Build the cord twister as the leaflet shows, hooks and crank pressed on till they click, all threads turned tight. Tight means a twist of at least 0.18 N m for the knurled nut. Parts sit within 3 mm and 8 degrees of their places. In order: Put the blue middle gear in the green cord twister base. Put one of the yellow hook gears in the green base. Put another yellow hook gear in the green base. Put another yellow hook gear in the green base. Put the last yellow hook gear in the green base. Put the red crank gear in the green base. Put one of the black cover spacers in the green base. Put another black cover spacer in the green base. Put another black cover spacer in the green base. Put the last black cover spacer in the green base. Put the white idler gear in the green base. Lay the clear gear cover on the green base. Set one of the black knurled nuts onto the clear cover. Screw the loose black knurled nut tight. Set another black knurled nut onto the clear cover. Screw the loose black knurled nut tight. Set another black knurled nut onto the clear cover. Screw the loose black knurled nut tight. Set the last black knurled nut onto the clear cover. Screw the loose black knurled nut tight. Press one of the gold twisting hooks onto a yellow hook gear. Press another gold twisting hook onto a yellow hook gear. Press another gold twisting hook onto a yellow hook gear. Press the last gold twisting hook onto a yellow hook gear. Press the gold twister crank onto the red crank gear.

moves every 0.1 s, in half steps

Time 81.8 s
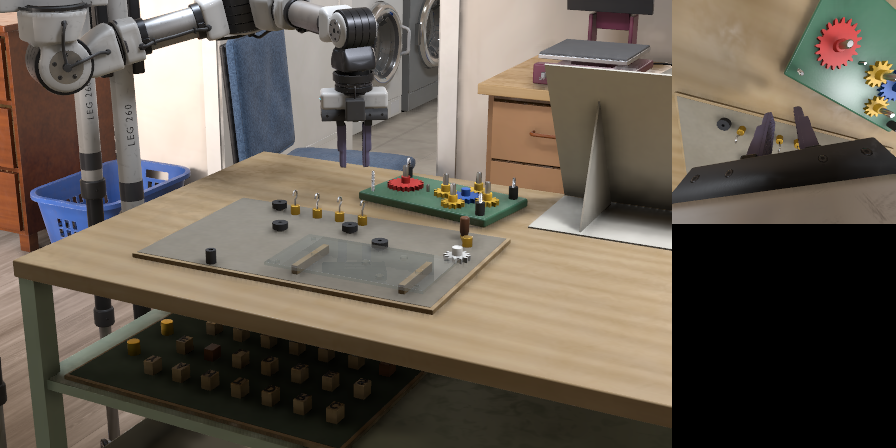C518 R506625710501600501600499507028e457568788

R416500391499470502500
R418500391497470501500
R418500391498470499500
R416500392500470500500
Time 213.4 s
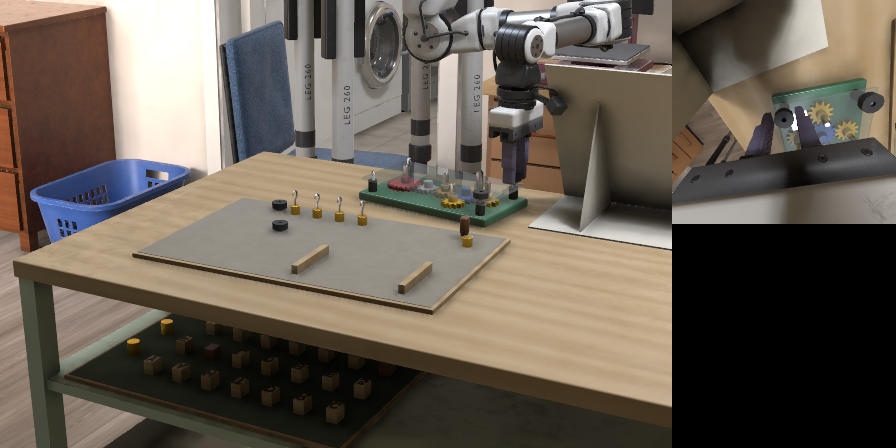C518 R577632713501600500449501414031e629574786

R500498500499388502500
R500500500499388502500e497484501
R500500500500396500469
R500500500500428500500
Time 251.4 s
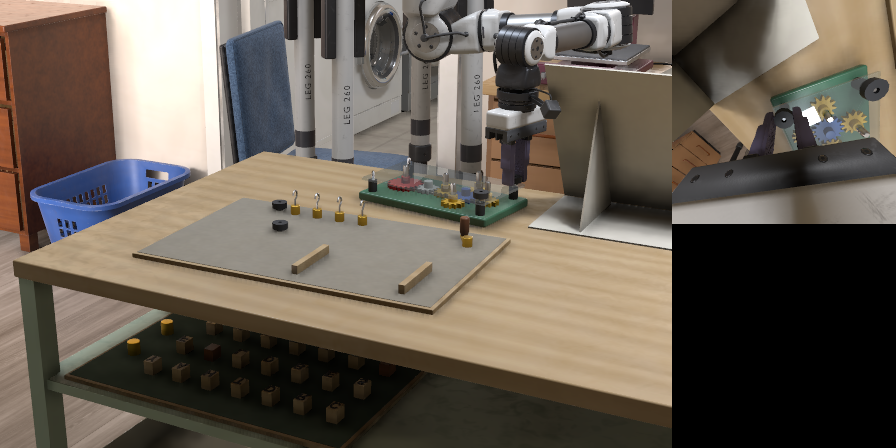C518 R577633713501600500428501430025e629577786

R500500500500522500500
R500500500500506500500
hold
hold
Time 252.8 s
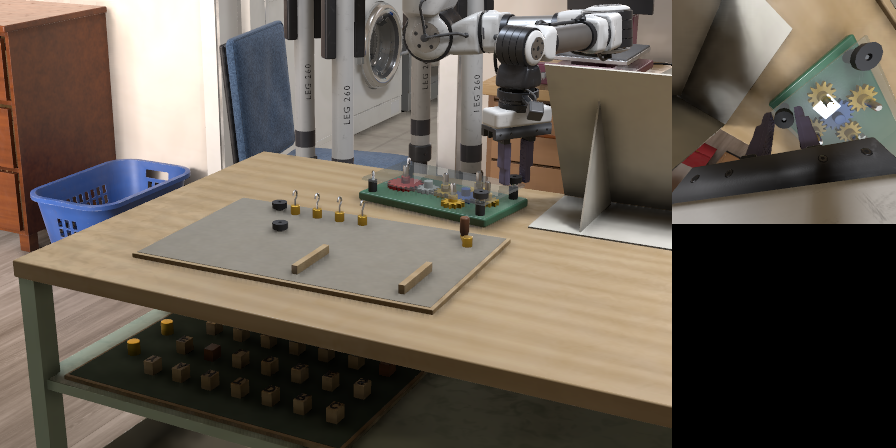C518 R577633713501600500408501460034e630579786

R500500500500494500500e501494503
R500500500500462500500e499486502
R500500500500428500500
R500500500500408500500
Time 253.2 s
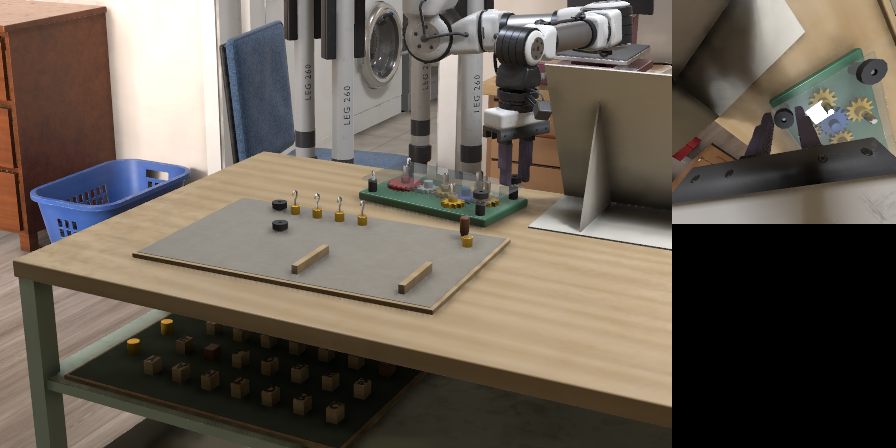C518 R577633713501600500421501439031e630577786

R500500500500404500500e498488499
R500500500500402500500
R500498500500408500469
R500500500500436500500e499490502
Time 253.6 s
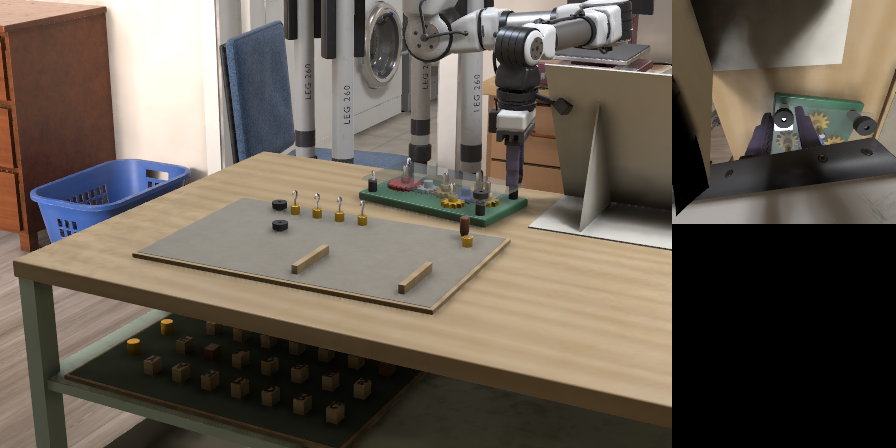C518 R577633713501600500474501403031e629575786

R500500500500470500500
R500500500500504500500
R498500499499532502500
R500500500500566500500
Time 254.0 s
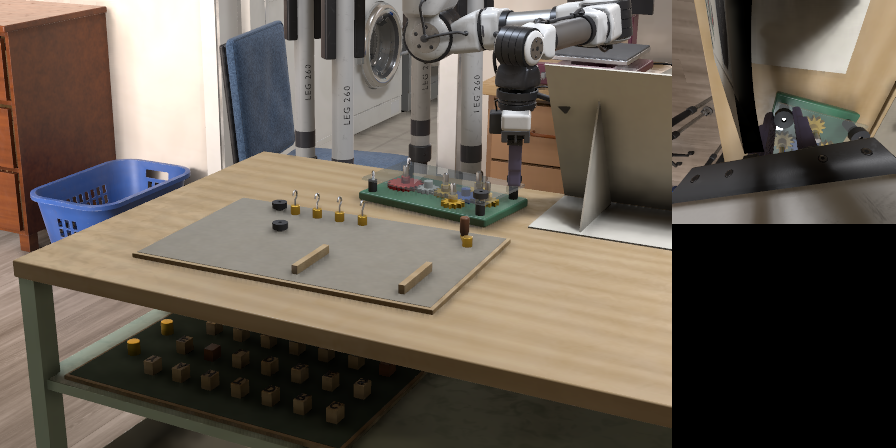C518 R577633713501600500483501402025e629575786

R500500500500586500500e502508501
R500500500500566500500
hold
hold
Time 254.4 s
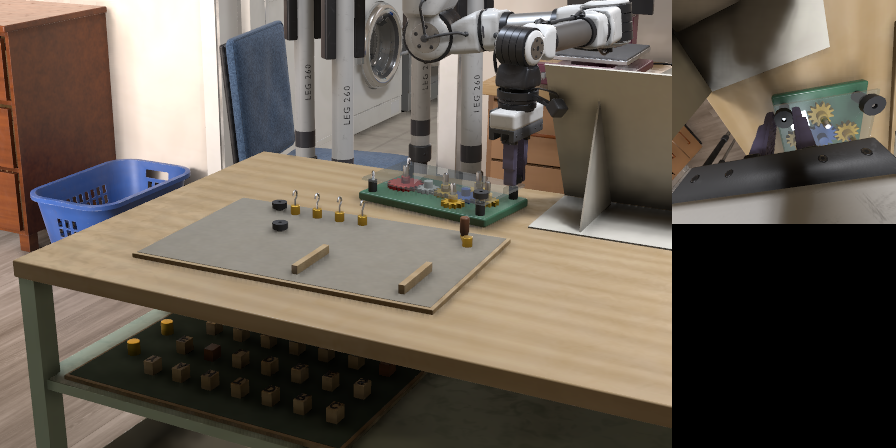C518 R577633713501600500442501419023e629576786

hold
R500500500500502500514
hold
hold
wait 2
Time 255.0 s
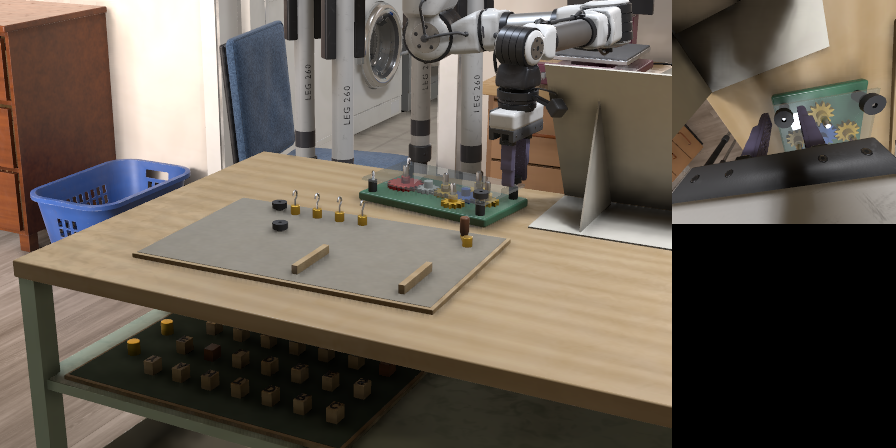C518 R577632713501600500441501419037e629576786

hold
R500494500
R500480500
R481470498
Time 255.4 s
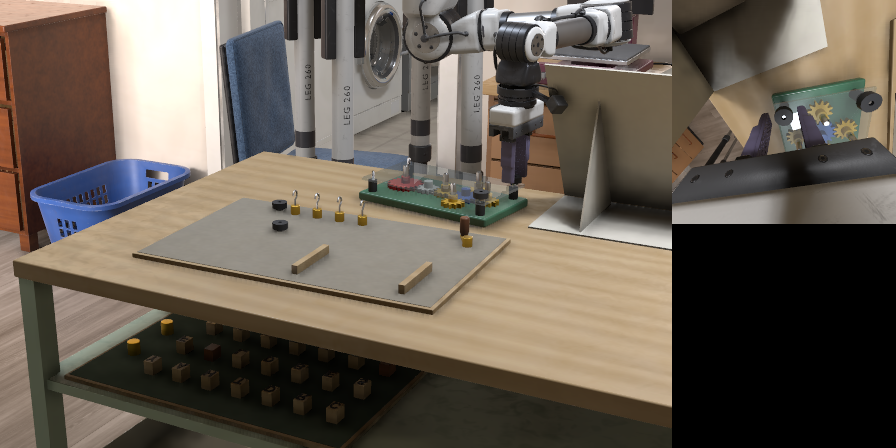C518 R577630713501600500441500419037e629575786

R447470495
R409478493500498500500e465482448
R380488493500496500500e449482430
R365496492500496500500e436486419
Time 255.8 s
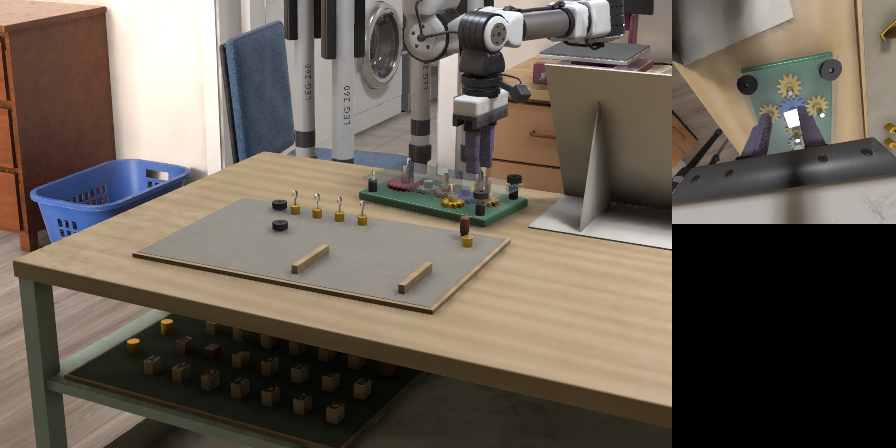C518 R558626712501600500443501418037e623572777

R358500491499496502500e428492418
R358502491499496502500e419496418
R358500491499494502500e413494422
R358500491500494500500e403496424
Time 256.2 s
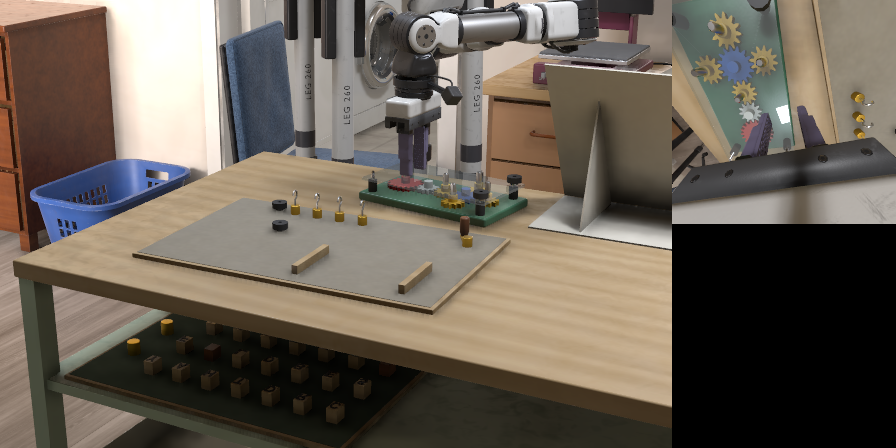C518 R530626710501600500445500416037e607571761

R361500491500494500500e398496430
R361500491e394500438
R361498491499496502500e388498446
R358500491499496502500e385502453
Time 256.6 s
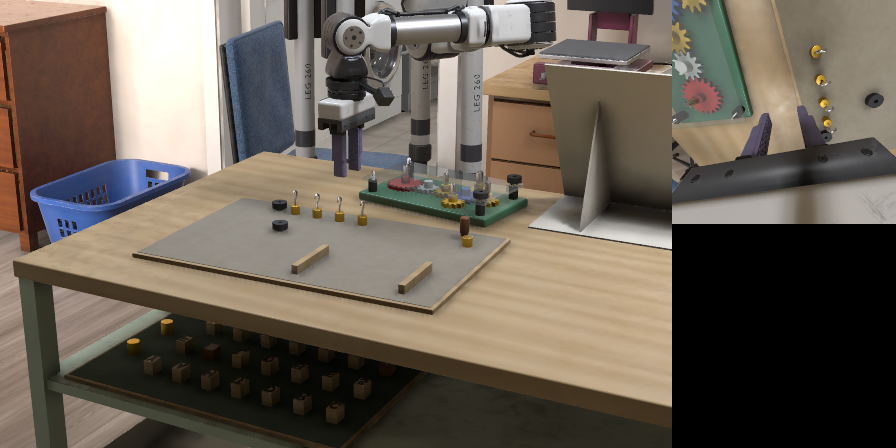C518 R502626708501600500448501414037e586570748

R360500492499494502500e379500461
R373508494e388506470
R395522493499496502500e404512479
R432532495
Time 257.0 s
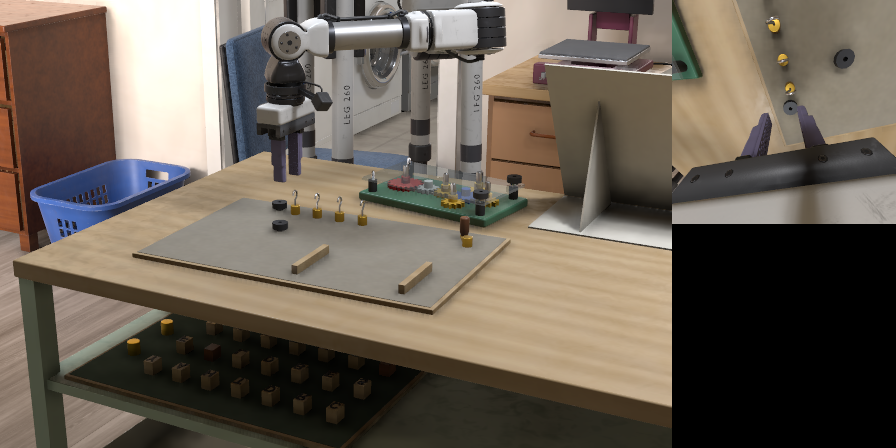C518 R478629707501600500451500413037e563571741

R469536496
R494528499
hold
hold
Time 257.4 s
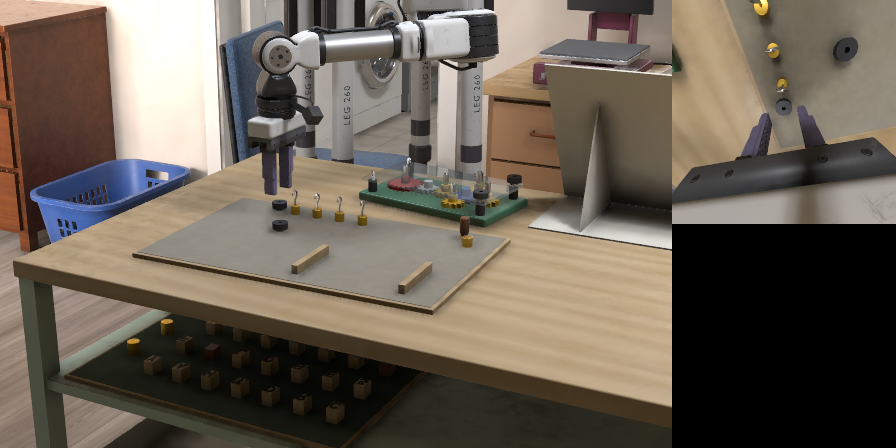C518 R476633707500600500451500413037e560574740

hold
R501506498
R503516499
R503528499
R503536499500502500500
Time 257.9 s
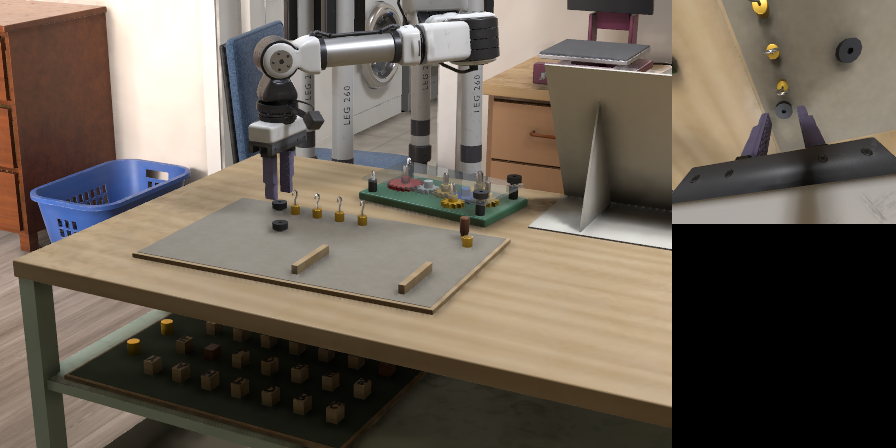C518 R476635706500600500451500413037e560576740

R501532498
R500522500500500500463
R500510500
hold
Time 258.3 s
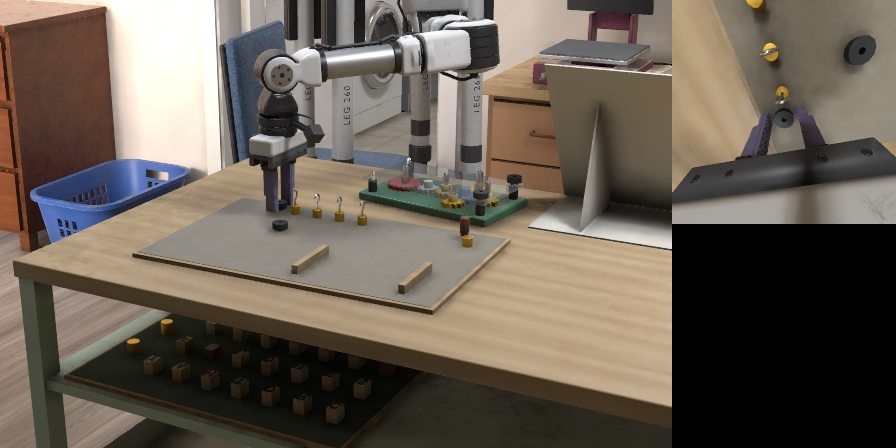C518 R477641706500600500450500413037e560579740

hold
hold
hold
R500498500
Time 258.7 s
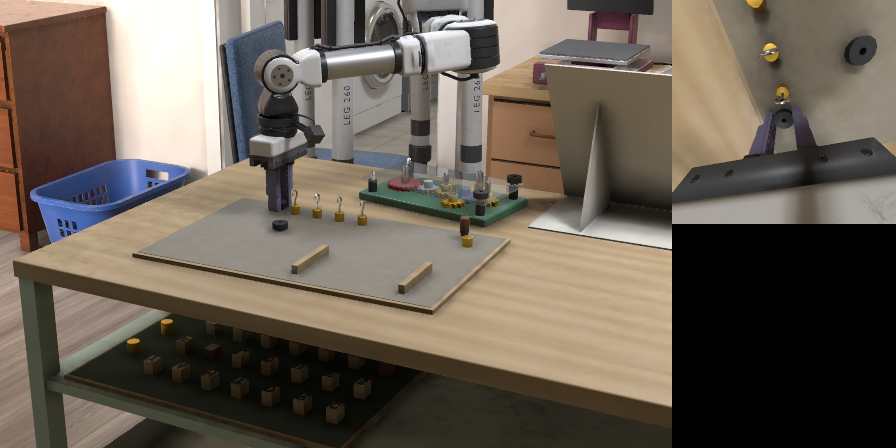C518 R477641706500600500451500413024e560579740

R500486500
R502470501e501476503
R512446508
R526428519500498500500
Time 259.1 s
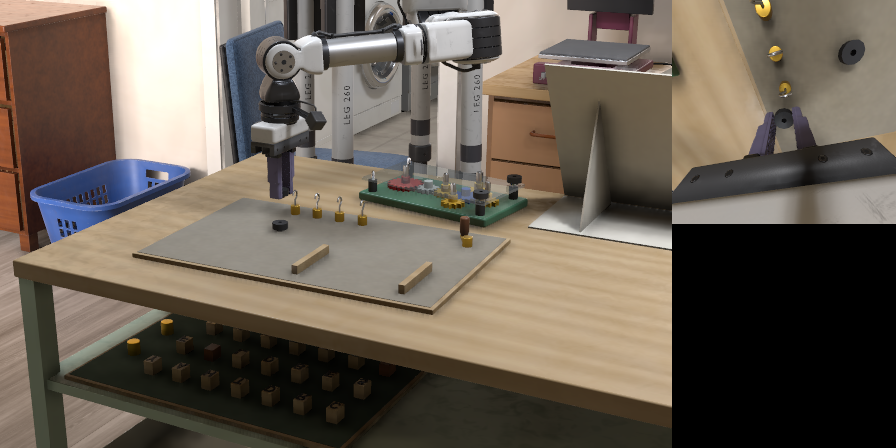C518 R478634707500600500451500413024e561575740

R558434542500496500500
R587452560500494500500e596464527
R607476574e617474537
R611490578503494499500e618486544
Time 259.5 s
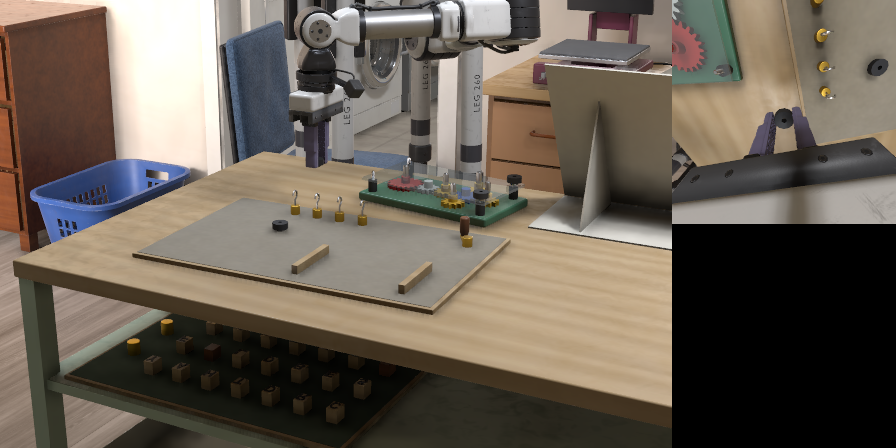C518 R492625717500600499453499412024e578568745

R611500580503494499500e617492552
R611502578503494499500e611492560
R611500578503496499500
R610500577503496499500
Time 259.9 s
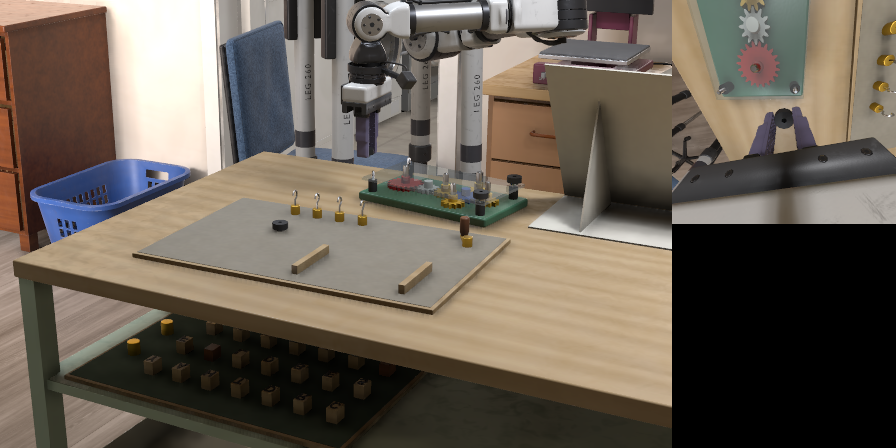C518 R517625735500600499457500410024e601567757

R599502572502496501500
R586504562502496501500
R561508544e554500558
R538508527e531500537
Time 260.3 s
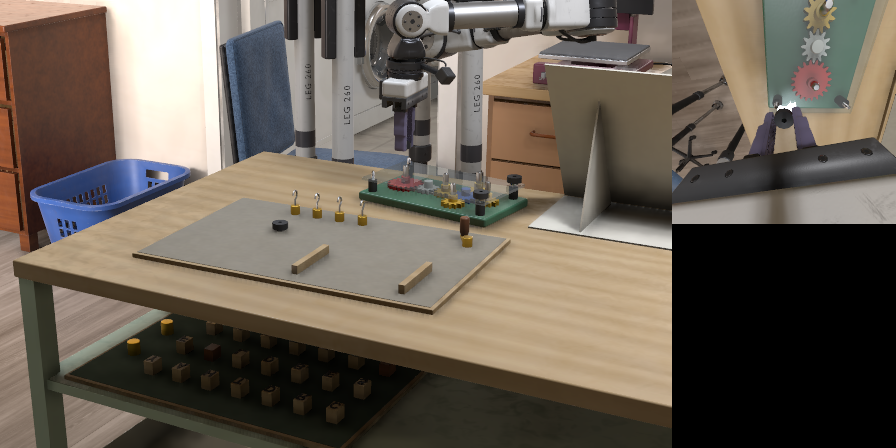C518 R532626746500600500459500409024e618568772

R516506512501500498500
hold
hold
hold
R502510501
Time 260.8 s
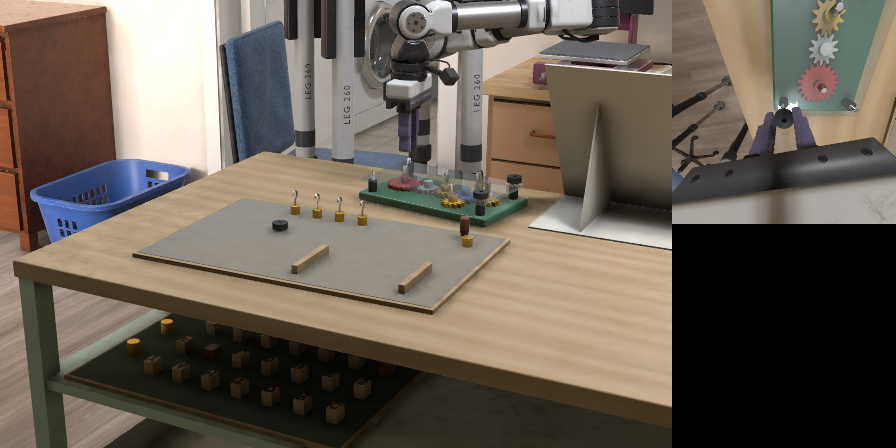C518 R534627747500600500459500409024e620568774

R502520501
R502522501
R502518501
R500514500
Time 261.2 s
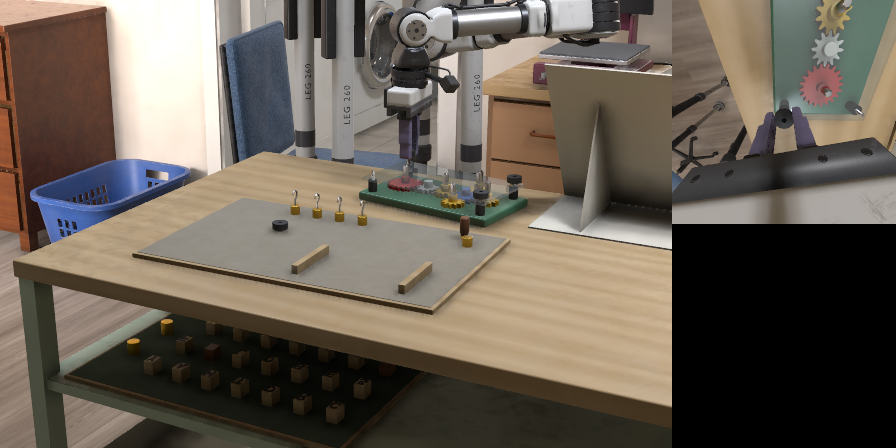C518 R534630747500600500459500409024e620570774

R500514500
hold
hold
R500504500500544500500
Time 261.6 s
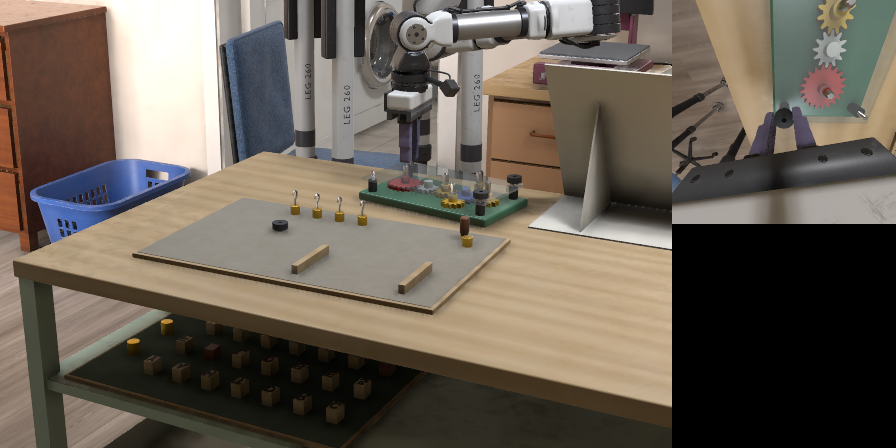C518 R534632747500600500459500409024e620571773

R500504500500590500500
R500504500500616500500e500524496
R500504500501618498500
R500504500501618498500
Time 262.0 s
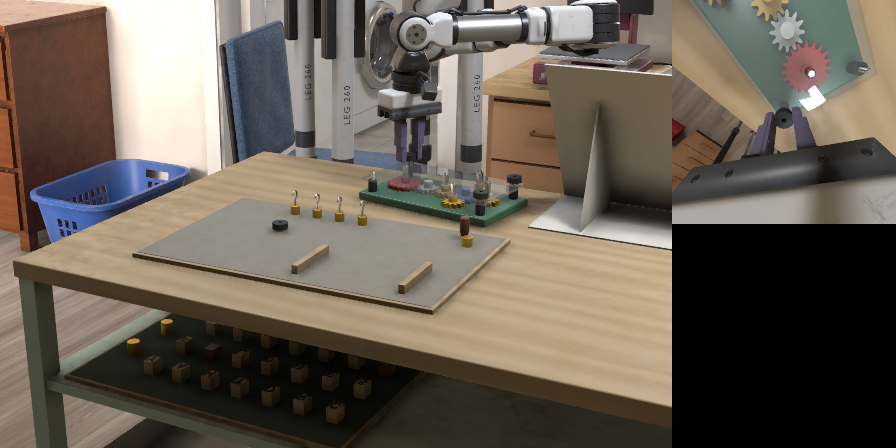C518 R534632747501600500411501455024e620575773

R500504500503618499500
R500504500502618501500e498524495
R500504500500618500500
R500504500500618500500
